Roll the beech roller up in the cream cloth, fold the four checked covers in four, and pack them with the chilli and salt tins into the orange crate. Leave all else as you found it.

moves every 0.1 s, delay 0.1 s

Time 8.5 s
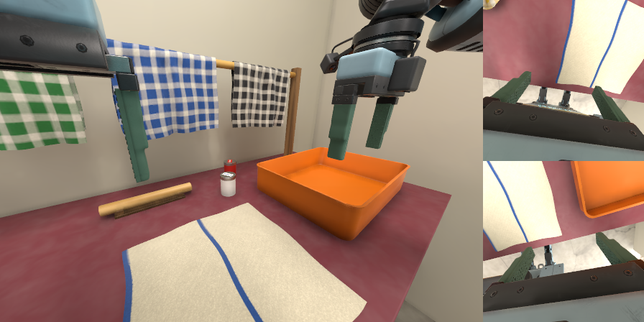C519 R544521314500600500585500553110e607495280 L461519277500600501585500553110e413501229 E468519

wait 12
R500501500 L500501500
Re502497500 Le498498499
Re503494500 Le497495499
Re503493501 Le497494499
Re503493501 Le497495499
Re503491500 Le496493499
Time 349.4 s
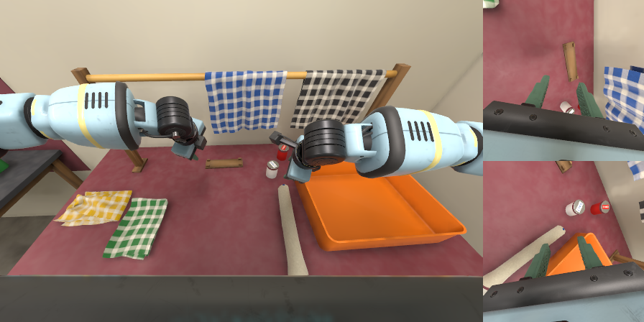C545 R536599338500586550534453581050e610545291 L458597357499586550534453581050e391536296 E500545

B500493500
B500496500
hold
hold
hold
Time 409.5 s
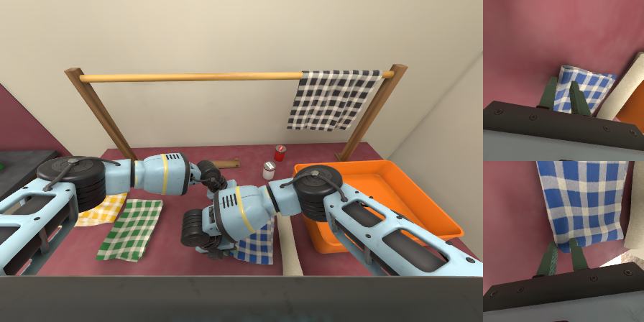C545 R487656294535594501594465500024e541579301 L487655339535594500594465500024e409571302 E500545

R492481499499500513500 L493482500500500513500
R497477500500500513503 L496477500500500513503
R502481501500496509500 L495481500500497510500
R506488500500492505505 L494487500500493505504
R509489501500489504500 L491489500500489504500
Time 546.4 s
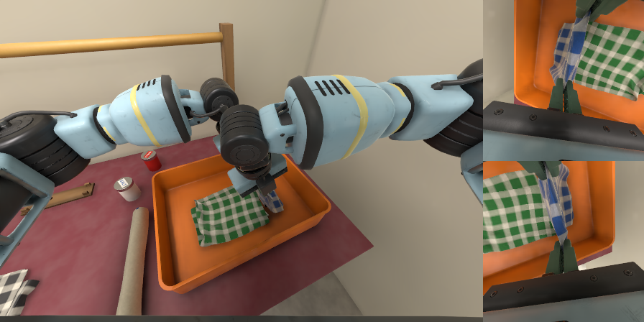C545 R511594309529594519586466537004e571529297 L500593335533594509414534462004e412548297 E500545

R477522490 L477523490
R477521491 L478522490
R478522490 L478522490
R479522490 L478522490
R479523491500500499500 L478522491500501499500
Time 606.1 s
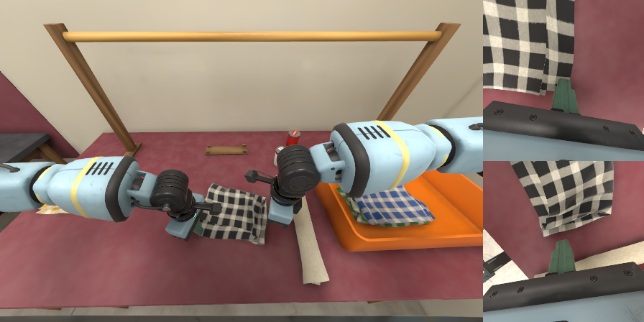C545 R517613303492600501529501596000e595537291 L463631301510600500471503404000e386556285 E500545

R498498501500501500500
R500500500
hold
R500500500500500500510 L500502500
R499499501500502500506 L500496500
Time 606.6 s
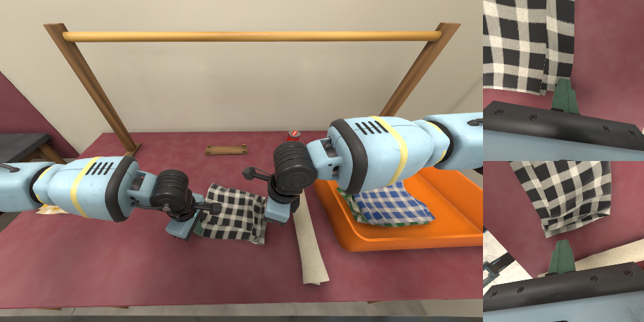C545 R517613303492600501529501596000e594537292 L463631301510600500471503404000e386556285 E500545

R498498501500505499508 L499489500500500500510
R496497501499508499500e493494502 L498482501500502500506
R493498500499511498505 L497480503500505500509
R491498500499513498500 L496481506501510501500
R489499501499515499504 L495485509501514501505
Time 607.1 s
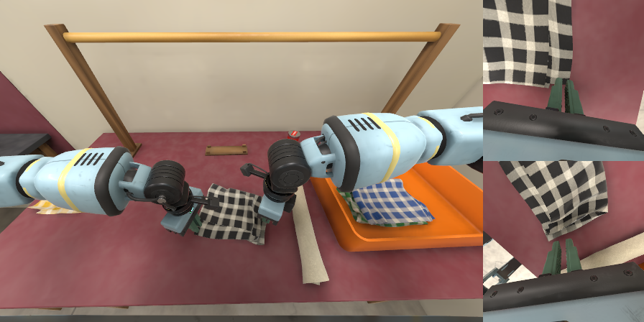C545 R514612303495600501542501591011e591535293 L462624302510600499466503406008e385553284 E500545

R486498502499516499500 L494486514501516501500
R483499502500516499504 L494487517501516500505
R481499502500515499500 L493488519501515500500e499489500
R480499502499515499505e477498506 L493490520501515501505
R479498503499516499500e477495505 L494491522502516501500
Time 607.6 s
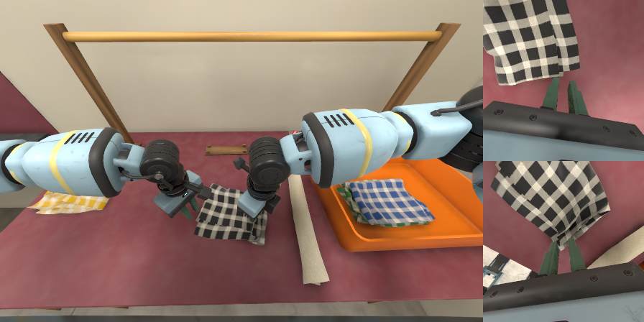C545 R506611304497600501567501574024e583535295 L459616310508600499441504420022e384547284 E500545

R479498504500516499504 L494491523502516501505
R478500503500515499500 L495494522501515501500
R478500503499515499504 L496496521501515500505
R479499504500515499500 L498498519501516500500
R479500504500515499505 L500499517501516500504
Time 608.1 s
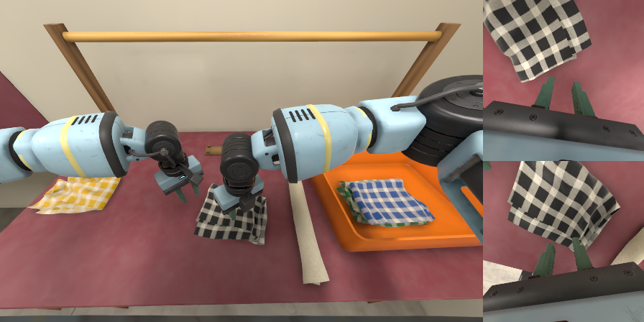C545 R494610306499600501586500552032e569534298 L456613321507600499420505440032e386545285 E500545

R478501503501514499500 L501500516501516500500
R478502504501514499504 L502501515501516500504
R478503505502513499500e475498499 L504501514500516499500
R478504505502513499504 L505501514500515499505
R477504506502514499500 L506502514500515500500
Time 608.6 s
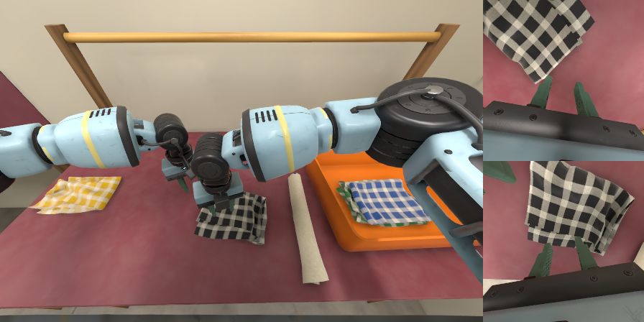C545 R481612309502600503597497525045e553536299 L458614331507600497405506470045e392547289 E500545

R477507506501514499504 L507505513500515500504
R476506506501513499500 L509503514500516499500
R476506506501513499505 L509504513500516499504
R475507506502514499500 L510505512500516500500
R477507506502513499500 L510505511500514500500
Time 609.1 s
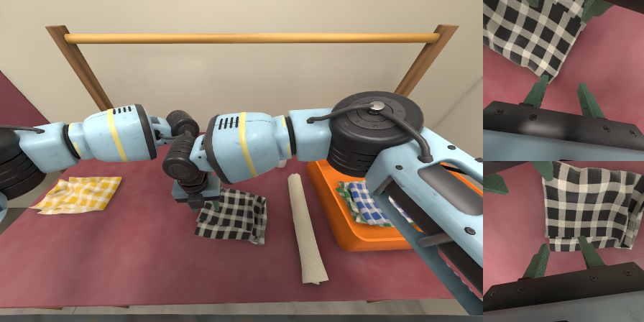C545 R469615312505600504600495502054e541539297 L462616337506600495400506496053e398549292 E500545

R485504504501507500500e486514498 L507503507500509500500
R494501502e500520502 L502501503
Re506525503
Re505525502
R500501500e505528500
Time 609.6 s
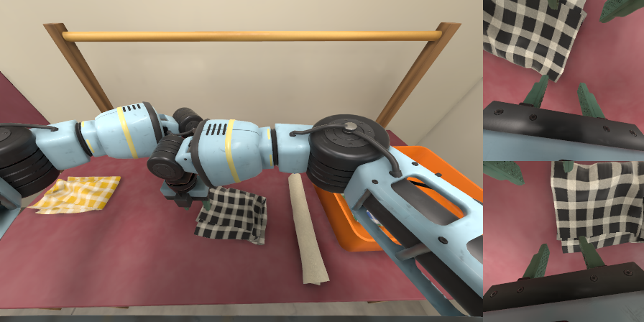C545 R464615312506600504600495492054e535547296 L464615340505600494400506507053e403550294 E500545

R498501500501501500500e500524499 L501502501500501500503
R493501502501504500500e493513497 L503502503501503499500
R491503502501504500500 L504504503500505499500
hold
R498500500500501500500
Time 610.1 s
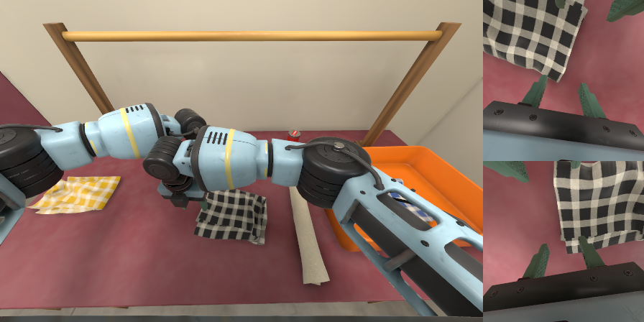C545 R462616313506600505599495488054e534556295 L465616341506600494401507512056e404550294 E500545

R500500500
hold
L500500500
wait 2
R503508498500501499500 L505507497500502500500
R506517497500503499500 L510515494499504499497
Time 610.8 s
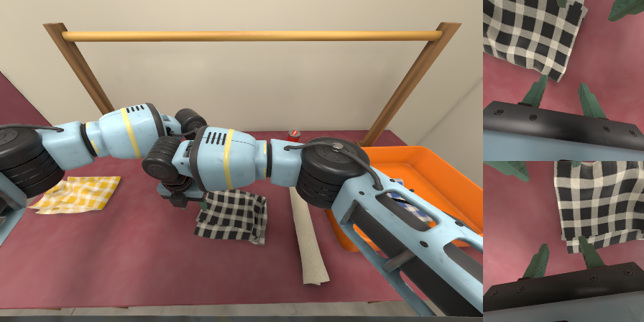C545 R462616313506600505599494487054e534556295 L465616341506600494401507512056e404550295 E500545

R507523496501505498500 L513521492499505499500
R506524496501506498500 L512522493499506499500
R503520497500504499500 L507520495499504499500
R501516499500502500500 L502516499500502499500
R500512500 L500511500
